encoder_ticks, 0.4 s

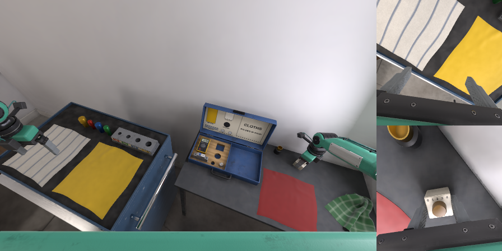R joints 44 57 -73 56 82 -58 -38, 549 -614 29, 0 -1 -100, 58 -81 0, 45. L joints -13 87 5 110 84 -84 20, 440 544 322, 0 0 -100, 0 -100 0, 110. Torso joints 840. Base. Head 0 49. Camera 132 0 827, 65 0 -76, 0 -100 0
2549,2700,1217,2684,2983,1388,1610,45,1906,3033,2102,3299,3006,1095,2273,110,840,0,0,2048,2049,2609

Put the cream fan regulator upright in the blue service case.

2556,2717,1220,2711,2979,1373,1622,35,1902,3029,2108,3300,3003,1091,2273,110,840,0,0,2048,2050,2608
